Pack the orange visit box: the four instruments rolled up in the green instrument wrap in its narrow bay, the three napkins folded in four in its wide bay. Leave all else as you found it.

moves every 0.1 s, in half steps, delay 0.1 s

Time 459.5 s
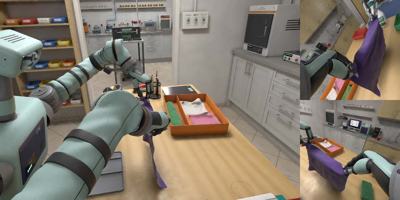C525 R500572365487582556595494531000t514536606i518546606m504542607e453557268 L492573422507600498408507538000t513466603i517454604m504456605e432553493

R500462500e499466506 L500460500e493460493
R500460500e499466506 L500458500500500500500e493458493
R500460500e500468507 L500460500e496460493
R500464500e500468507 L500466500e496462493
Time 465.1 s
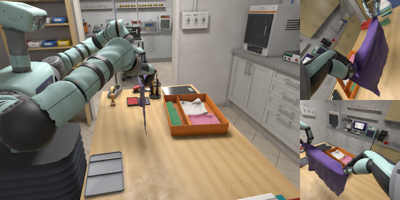C525 R493558425487582556595495531000t514535606i518546606m504542607e444544329 L485560481505600498408506538000t513465603i517454604m504456605e421538550

hold
hold
hold
hold
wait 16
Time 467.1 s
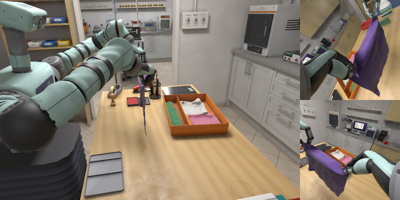C525 R493558424487582556595495531000t514535606i518546606m504542607e444544329 L485560481505600498408506538000t513465603i517454604m504456605e421538550

hold
hold
hold
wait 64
R487498501 L487500501
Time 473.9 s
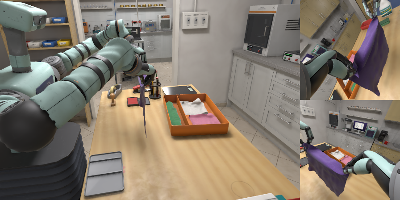C525 R493558424487582556595495531000t514535606i518546606m504542607e444544329 L485560481505600498408506538000t513465603i517454604m504456605e421538550

R474498505 L473504503502500499500
R461500506 L462508503
R452500507 L453512504503500501500
R448502507 L448514505
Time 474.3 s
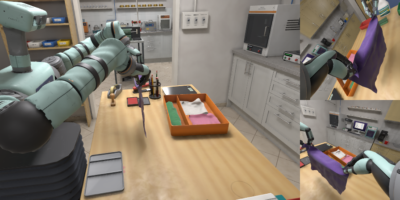C525 R487559425487582556595494530000t514535606i518546606m504542607e442544327 L480562482506600499408506538000t513465603i517454604m504456605e418538552

R449504506498500501500 L450514503503498501500
R451506505 L450516503503498501500
R450506503499500498500 L452518502502500499500
R450508503 L452518502
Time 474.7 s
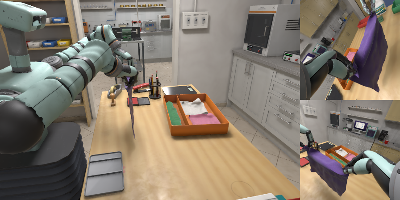C525 R478560427487582555595495530000t514535606i518546606m504542607e440543325 L470565483506600501407505537000t513465603i517454604m504456605e412537556

R453508504 L453518501
R461508501500498500500 L461516499
R472506501 L471512499500500500500
R486502500
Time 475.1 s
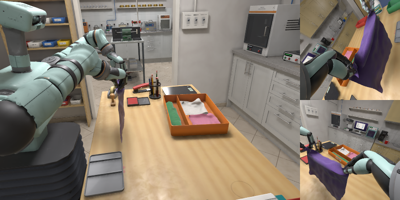C525 R468563427488582555595493530000t514535606i518546606m504542607e437542323 L460570483507600501408506538000t513465603i517454604m504456605e407537559

R494498499500500500500 L496498500
hold
hold
hold
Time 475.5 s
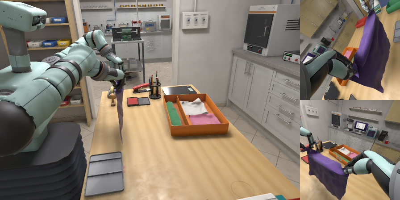C525 R467563427488582555595493530000t514535606i518546606m504542607e437542323 L459571483507600501408506538000t513465603i517454604m504456605e406538560

hold
hold
hold
hold
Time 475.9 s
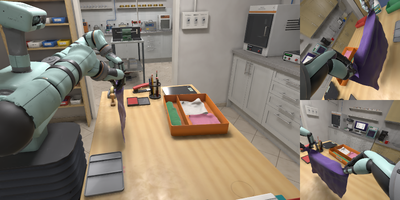C525 R467563427488582555595493530000t514535606i518546606m504542607e437542323 L459570483507600501408506538000t513465603i517454604m504456605e406537560

hold
hold
hold
hold
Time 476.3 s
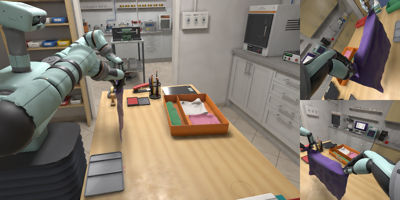C525 R467563427488582555595493530000t514535606i518546606m504542607e437542323 L459571483507600501408506538000t513465603i517454604m504456605e406537560

hold
hold
hold
hold
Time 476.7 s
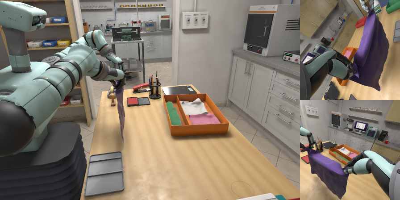C525 R467563427488582555595493530000t514535606i518546606m504542607e437542323 L459571483507600501408506538000t513465603i517454604m504456605e406537560

hold
hold
hold
hold
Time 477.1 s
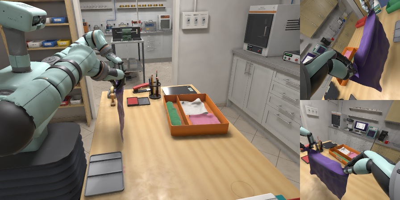C525 R467563427488582555595493530000t514535606i518546606m504542607e437542323 L459571483507600501408506538000t513465603i517454604m504456605e406537560

hold
hold
hold
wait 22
R501508502 L501506502
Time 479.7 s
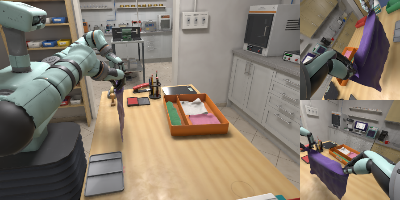C525 R467563427488582555595493530000t514535606i518546606m504542607e437542323 L459571483507600501408506538000t513465603i517454604m504456605e406537560

R506518501 L506516501
R513526501 L513526501
R521532503501500497500 L521532503502500499500
R528532503 L527532504501500497500
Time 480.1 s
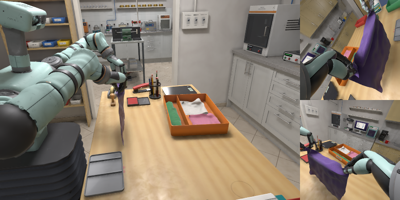C525 R468567427488582555595493530000t514535606i518546606m504542607e438544323 L461574483507600501408506538000t513465603i517454604m504456605e407540560

R533528503 L529528505
R534526505501500497500 L531526504501500497500
R534524505 L531526504
R534524505501500497500 L531524504501500497500
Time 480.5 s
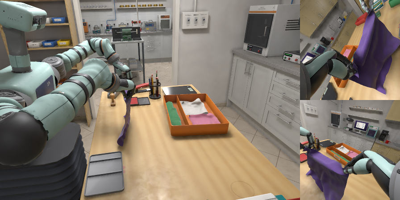C525 R476574428489582556595492531000t514535606i518546606m504542607e441548325 L468581484508600501408507538000t513466603i517454604m504456605e410544560

R535524506 L531522504
R537524505501502497500 L531522504501500497500
R535522503 L529522505500500496500
R535522503501500497500 L529520505
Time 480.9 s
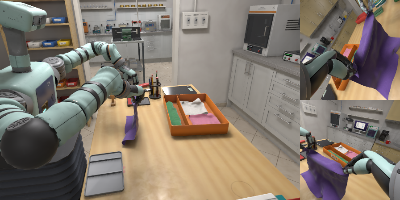C525 R483579430490582556595491531000t514535606i518546606m504542607e444553327 L475586485509600502408508538000t513466603i517454604m504456605e414549559

R537522505 L531520504501500497500
R537520505501500497500 L531522504
R537522505 L532520506501500497500
R535522506501500497500 L532520506
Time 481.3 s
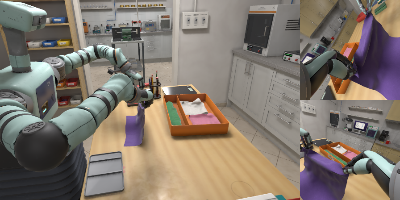C525 R493586431491582556595489531000t514535606i518546606m504542607e447557330 L483592486510599502408509538000t513466603i517454604m504456605e417553558

R535522503 L532522506501500497500
R535522503501502497500 L531520504
R535524503 L531520504501500497500
R534524505 L533522503
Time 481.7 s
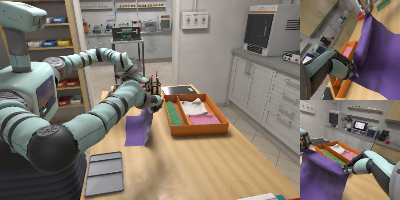C525 R501591432492582556594488531000t514535606i518546606m504542607e450561333 L490597487511599502408510538000t513466603i517454604m504456605e420558556

R535524506499500498500 L532522506
R537522505 L532522506
R535522503501500497500 L532522506501500497500
R534522505 L533520503
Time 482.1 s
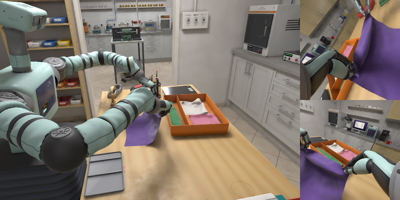C525 R509597433492583556594488531000t514535606i518546606m504542607e453564337 L497603489512599502408510538000t513466603i517454604m504456605e423562554

R534522505 L531520504
R528518503 L524516504
R518512503501502497500 L517512504
R507504500 L508504502
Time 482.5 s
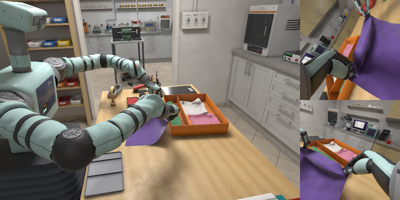C525 R517602434493582556594487531000t514535606i518546606m504542607e456568341 L505608490513599502408511538000t513466603i517454604m504456605e426566551

hold
L496496498501500497500
L497496499
hold
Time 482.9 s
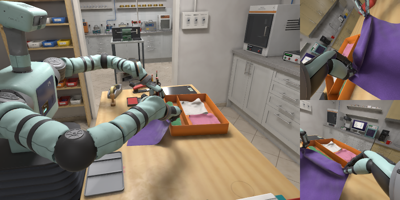C525 R519604434494582556594486530000t514535606i518546606m504542607e456569342 L507609490513599502408511538000t513466603i517454604m504456605e427567550

hold
hold
hold
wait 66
R488496500498500501500 L493498500498500501500
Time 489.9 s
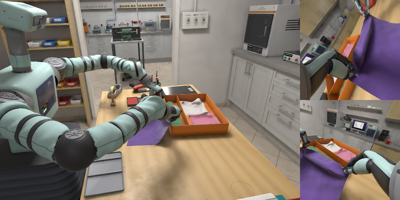C525 R519604434494582556594486530000t514535606i518546606m504542607e456569342 L507609490514599503408512538000t513466603i517454604m504456605e427567550

R477494498499500503500 L487498499
R466494495500498504500 L480498499499498503500
R457494496499498506500 L474500500499498506500
R453496497499498506500 L469500501499500506500
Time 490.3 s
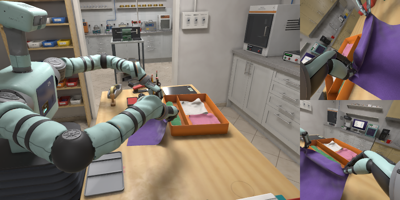C525 R516603434493582556595488530000t514535606i518546606m504542607e455568340 L505609490513599502408512538000t513466603i517454604m504456605e426567551

R453498497500496504500 L469500501
R454498499502494506500 L468500499499500506500
R456500497 L468500499
R456504497500496504500 L468502499500502504500
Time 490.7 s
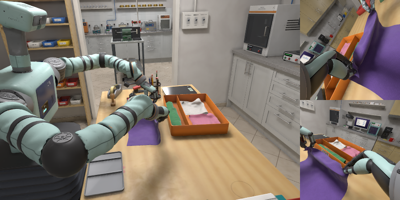C525 R505603433488582556594492533000t514536606i518546606m504542607e452567336 L498610490509600501408508537000t513466603i517454604m504456605e423566554

R457508496500494504500 L468504499500504504500
R457512496500494504500 L467506497
R457518496500496504500 L470508498499502503500
R458520498500496504500 L471510499499504506500
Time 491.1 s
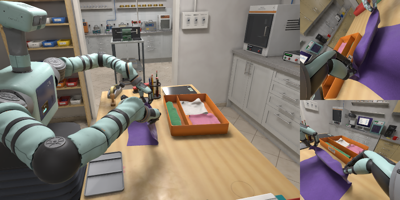C525 R497605433484581556593494535000t514536606i518546606m504542607e450568332 L493611489507600501408506539000t513466603i517454604m504456605e420565556

R460522500499494503500e494506494 L470512498
R461522499499494503500e493504493 L470514498499504503500
R463522498500494504500 L471514499500504504500
R465526497502494506500 L471518499500504504500
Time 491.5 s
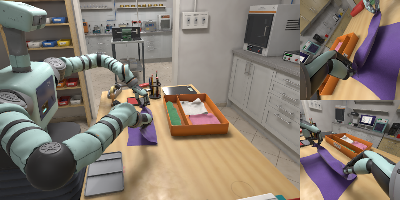C525 R487611432480581555592496539000t514536606i518546606m504542607e448569330 L485615489504600500409504541000t513466603i517454604m504456605e418566558

R466528498503494505500 L474520500500506504500
R468530499503494505500 L476522499500506504500
R470530498502494503500 L476524499499506503500
R471532499502494503500 L477524498499506503500
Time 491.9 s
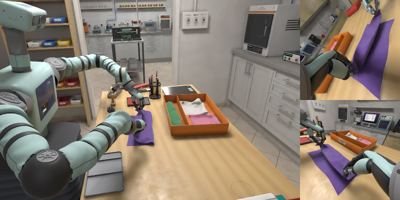C525 R480617432475579556590499543000t514536606i518546606m504542607e445573328 L480620489501600501411501545000t513466603i517454604m504456605e415568559

R474532500504494502500 L478522500501508502500
R480528499504496502500 L483518499500506500500
R486520500 L487512499500504500500
R493510500501498502500 L494504499
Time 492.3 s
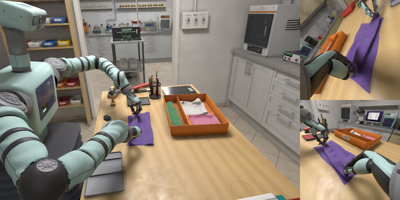C525 R475624432471577556589500546000t514536606i518546606m504542607e444578327 L476625489500600501413500549000t513466603i517454604m504456605e413570560

L497500499
R497496499500500500500
hold
hold
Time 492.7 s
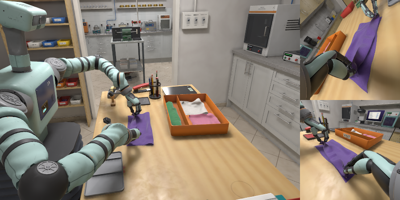C525 R474626431470577557588500547000t514536606i518546606m504542607e443578327 L475626489500600501413500550000t513466603i517454604m504456605e413571561

hold
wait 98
R507490500499502498500 L504492500
R517480501 L512484500499498498500
R524470501498504497500 L522476500499496498500
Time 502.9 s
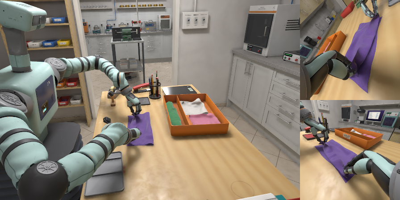C525 R475625431471577557589500546000t514536606i518546606m504542607e444578327 L476626489500600501413500550000t513466603i517454604m504456605e413570560

R533464500498506494500 L527470502499494498500
R536460501498508494500 L529468501499494498500
R536458501497508495500 L529466501501494497500
R536456501497506495500 L529466501500494496500
